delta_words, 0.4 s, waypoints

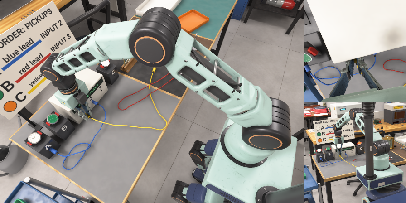R -301 687 397, 0 100 -1, 49 0 87, 12. Base. Camera 745, -2 83 55, 100 3 0

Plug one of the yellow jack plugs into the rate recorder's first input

R left 11 away 7 tipaway 0 close 12 B500500500
